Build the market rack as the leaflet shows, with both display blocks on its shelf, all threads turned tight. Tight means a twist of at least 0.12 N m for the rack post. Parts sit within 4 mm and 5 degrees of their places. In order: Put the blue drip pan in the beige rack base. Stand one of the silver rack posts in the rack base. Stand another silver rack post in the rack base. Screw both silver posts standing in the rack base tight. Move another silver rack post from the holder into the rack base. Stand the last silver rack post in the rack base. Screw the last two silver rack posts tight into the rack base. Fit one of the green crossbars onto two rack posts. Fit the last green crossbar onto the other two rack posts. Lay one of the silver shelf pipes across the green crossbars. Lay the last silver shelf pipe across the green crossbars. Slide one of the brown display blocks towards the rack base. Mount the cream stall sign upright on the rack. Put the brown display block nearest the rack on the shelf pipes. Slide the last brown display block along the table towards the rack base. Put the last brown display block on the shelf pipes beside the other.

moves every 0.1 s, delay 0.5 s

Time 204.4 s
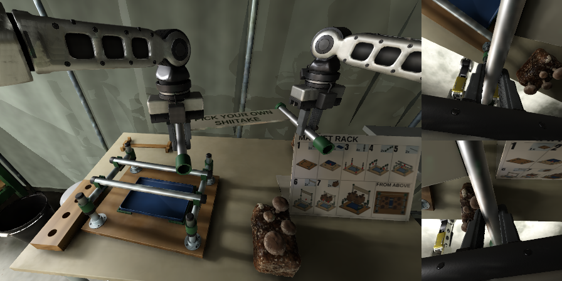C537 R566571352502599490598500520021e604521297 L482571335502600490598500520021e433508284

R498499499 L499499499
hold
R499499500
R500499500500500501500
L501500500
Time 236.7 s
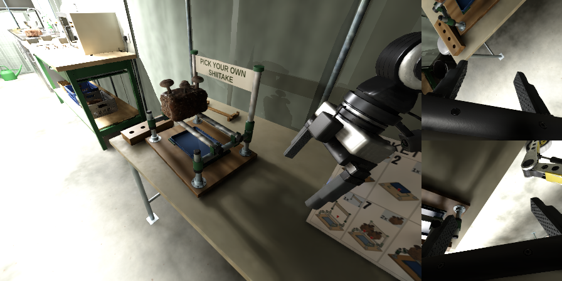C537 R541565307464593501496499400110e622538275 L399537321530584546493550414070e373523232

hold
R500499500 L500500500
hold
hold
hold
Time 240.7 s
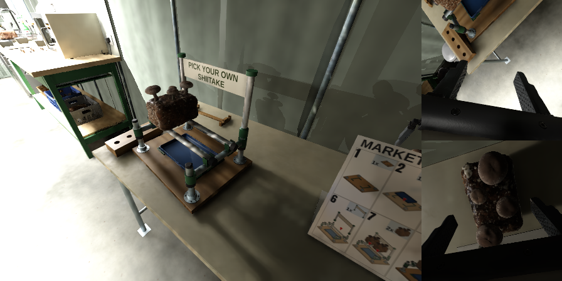C537 R659588350512598514575500434110e621537277 L399537321530584546493550414070e373523232

Re501494499 Le500500499
hold
hold
Re501495499
hold
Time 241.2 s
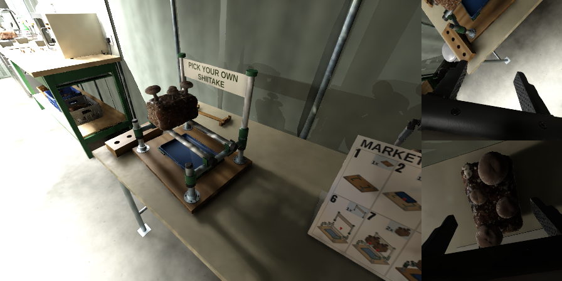C537 R658588350512598514575500434110e621537277 L399537321530584546493550414070e373523232

Re501493499
Re500494500 Le501500500
hold
Re499493501
hold
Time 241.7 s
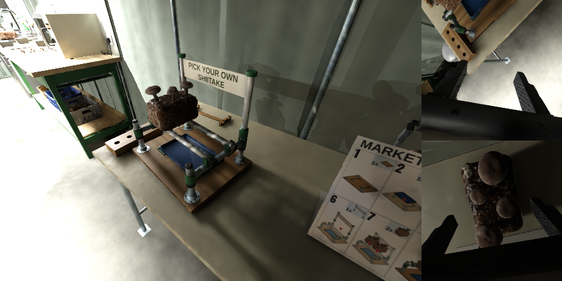C537 R658588350512598514575500434110e621534277 L399537321530584546493550414070e373524232

Re500493500 Le501499499
hold
hold
hold
hold
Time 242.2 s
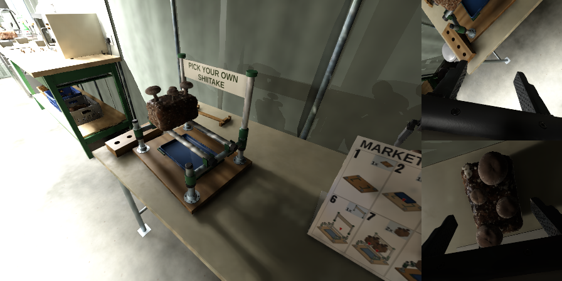C537 R658588350512598514575500434110e621533277 L399538321530584546493550414070e373524232

hold
R500507500
R500515500
R500524500
R500530499
R501533499
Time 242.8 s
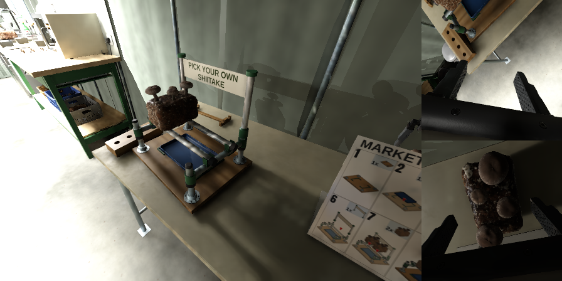C537 R658588350512598514575500434110e621530277 L399537321530584546493550414070e373523232

R501532500
R500526501501500499500
R499518501
R500509500
hold
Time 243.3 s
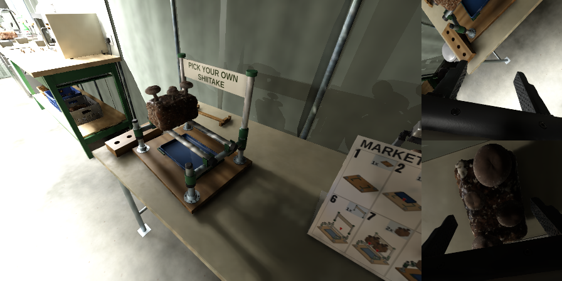C537 R658601350512598514575500434110e620533279 L399537321530584546493550414070e373523232

R500500500
R500500500500500500497
hold
R500500500500500501497
hold
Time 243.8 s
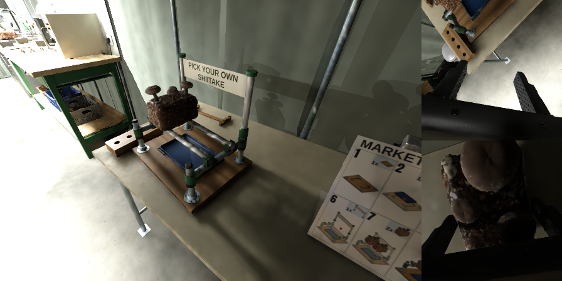C537 R658609350513598515575500434110e619535280 L399537321530584546493550414070e373523232

R500500500500500500500
hold
hold
R494500503
R488500507
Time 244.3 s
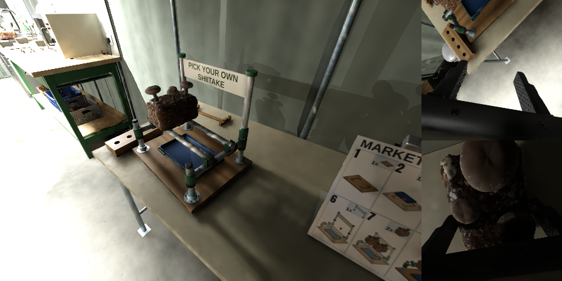C537 R659609350512598515575500434107e619536281 L399537321530584546493550414070e373523232

R480501511
R477501514
R474501515500500501500
R473501516
R472501516
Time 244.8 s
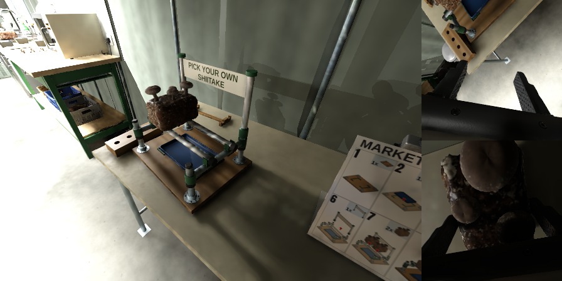C537 R657609351513598514575500433107e619535281 L399537321530584546493550414070e373523232

R472501516
R472501516
R472501516
R472501516
R472501516
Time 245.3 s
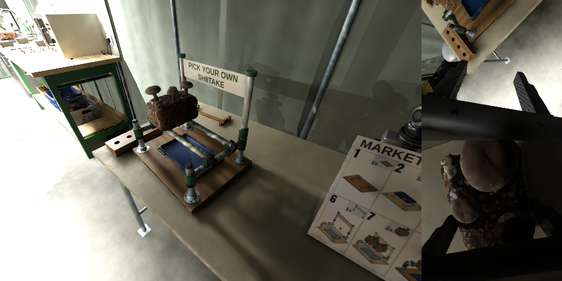C537 R645609357513598514574499433106e617535284 L399537321530584546493550414070e373523232

R472501516e489496513
R472501515
R471501516
R472501515
R472501516
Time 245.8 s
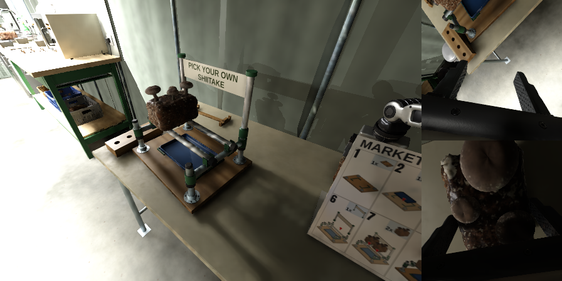C537 R632609365513598514574499433106e614534289 L399537321530584546493550414070e373523232

R472501515
R472501515
R472501515
R472501516
R472501516
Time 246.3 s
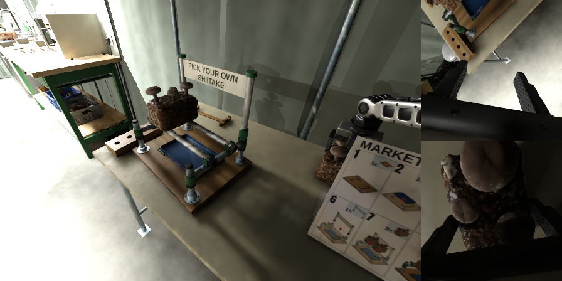C537 R619609372513598514574499433106e608533296 L399537321530584546493550414070e373523232

R473501514
R475501513e483499513 Le500501500
R478501511
R482501510
R489501506
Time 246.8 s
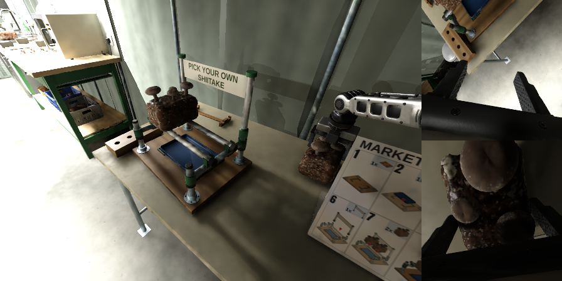C537 R606610379513598514574500433106e601534303 L399537321529584546493550414070e373523232

R494501503500500500503
hold
hold
hold
R499489501
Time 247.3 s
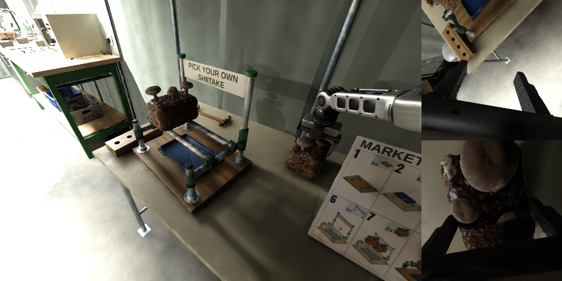C537 R598609384513598514574500433106e594534307 L399537321530584546493550414070e373523232

R499477501
R500466500
R500459498
R498454497e506478493
R496451495e505476492
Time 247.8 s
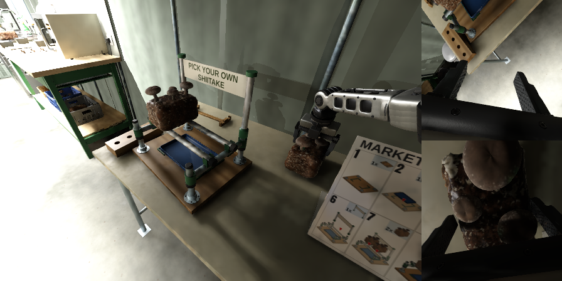C537 R597608384513598514574499433109e594533307 L399537321530584546493550414070e373523232

R492449490e508476488
R489448484e511477485
R488448480e511479485
R489450477e511481483
R490452474e512483481
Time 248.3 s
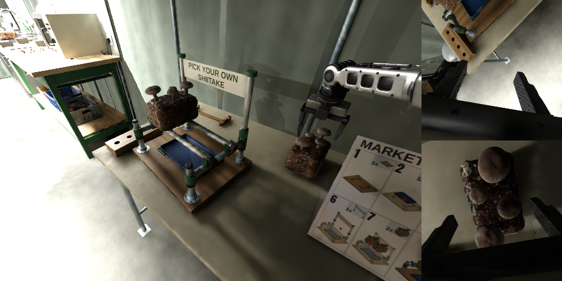C537 R596585383513598514574500433109e597523304 L399537321530584546493550414070e373523232

R492455473e510484483
R493462475e508488486
R494472480
R497486489
R499496496
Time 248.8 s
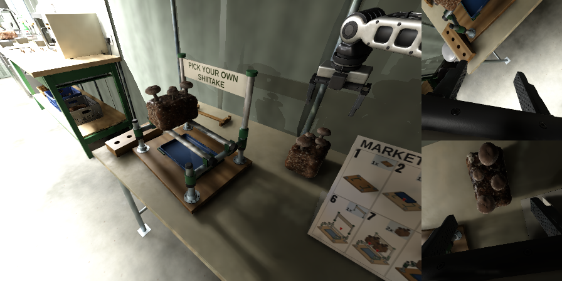C537 R590558372513598515574500433109e604512295 L399537321530584546493550414070e373523232

hold
hold
hold
B500500497
B500500492
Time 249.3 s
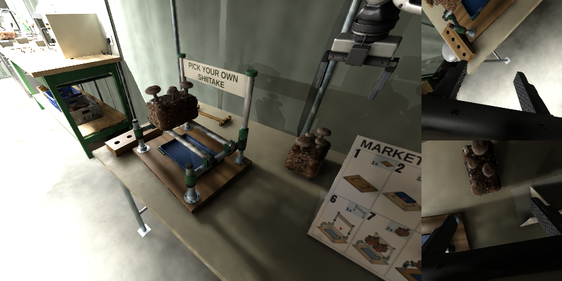C537 R588546363513598514574500433109e606508290 L399537321530584546493550414070e373523232

B500500486
B500500479
R501500500 B500500473
B500500468
L501500501 B500500463
B500500457
B500500451
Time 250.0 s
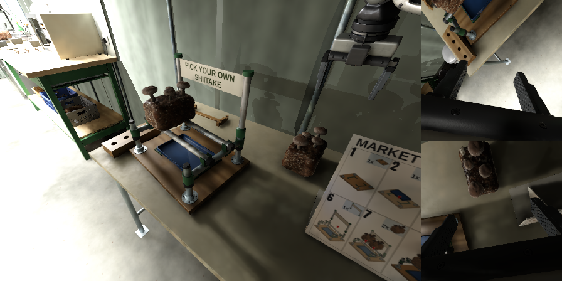C537 R588546364513598514574500433109e607508289 L399537321530584546493550414070e374523233

R501500499 B500500446
B500500442
B500500438
B500500434
B500500430
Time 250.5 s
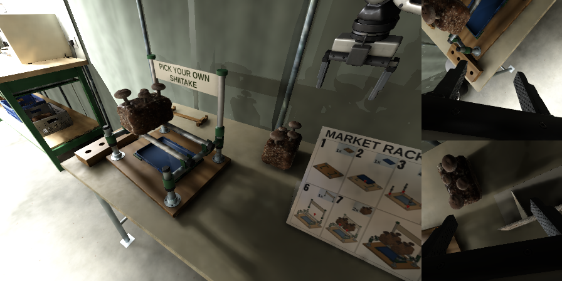C537 R588546364513598514574500433109e608508288 L399537321530584546493550414070e374523234

L501500500 B500500426
B500500423
R501500500 B500500421
B500500418
B500500416
